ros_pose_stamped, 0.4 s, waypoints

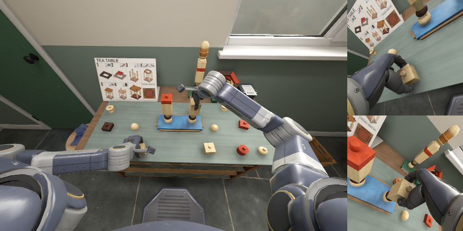R 545 -100 194, 1 0 -100, 100 0 1, 47, tips 15 15 124, 24 77 126, 6 77 125, -11 42 56, -22 42 51. L 348 190 44, 0 0 -100, -99 -16 0, 59, tips 15 -10 124, 24 -83 125, 6 -84 125, -10 -41 66, -21 -40 59. Base. Camera 109 3 636, 62 2 -78, 3 -100 0
right_pose: {position: {x: 0.5446, y: -0.0997, z: 0.1941}, orientation: {x: 0.707, y: 0.707, z: 0.002, w: 0.004}}
right_gripper: {position: 0.0470}
right_thumb: {thumb_x: 0.0151, thumb_y: 0.0146, thumb_z: 0.1243}
right_index: {index_x: 0.0237, index_y: 0.0765, index_z: 0.1255}
right_middle: {middle_x: 0.0060, middle_y: 0.0767, middle_z: 0.1253}
right_ring: {ring_x: -0.0105, ring_y: 0.0423, ring_z: 0.0564}
right_little: {little_x: -0.0220, little_y: 0.0416, little_z: 0.0515}
left_pose: {position: {x: 0.3476, y: 0.1896, z: 0.0444}, orientation: {x: -0.761, y: 0.649, z: 0.000, w: 0.001}}
left_gripper: {position: 0.0591}
left_thumb: {thumb_x: 0.0147, thumb_y: -0.0097, thumb_z: 0.1244}
left_index: {index_x: 0.0241, index_y: -0.0834, index_z: 0.1253}
left_middle: {middle_x: 0.0062, middle_y: -0.0843, middle_z: 0.1253}
left_ring: {ring_x: -0.0103, ring_y: -0.0406, ring_z: 0.0661}
left_little: {little_x: -0.0212, little_y: -0.0395, little_z: 0.0592}
base: {forward: 0.0000, left: 0.0000, turn_left: 0.000}

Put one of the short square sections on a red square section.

right_pose: {position: {x: 0.5446, y: -0.0994, z: 0.1926}, orientation: {x: 0.707, y: 0.707, z: 0.002, w: 0.004}}
right_gripper: {position: 0.0567}
right_thumb: {thumb_x: 0.0150, thumb_y: 0.0091, thumb_z: 0.1243}
right_index: {index_x: 0.0239, index_y: 0.0832, index_z: 0.1255}
right_middle: {middle_x: 0.0060, middle_y: 0.0832, middle_z: 0.1255}
right_ring: {ring_x: -0.0106, ring_y: 0.0424, ring_z: 0.0574}
right_little: {little_x: -0.0213, little_y: 0.0408, little_z: 0.0520}
left_pose: {position: {x: 0.3478, y: 0.1898, z: 0.0442}, orientation: {x: -0.761, y: 0.649, z: -0.001, w: 0.001}}
left_gripper: {position: 0.0337}
left_thumb: {thumb_x: 0.0155, thumb_y: -0.0226, thumb_z: 0.1235}
left_index: {index_x: 0.0233, index_y: -0.0741, index_z: 0.1250}
left_middle: {middle_x: 0.0062, middle_y: -0.0755, middle_z: 0.1247}
left_ring: {ring_x: -0.0103, ring_y: -0.0406, ring_z: 0.0652}
left_little: {little_x: -0.0210, little_y: -0.0397, little_z: 0.0589}
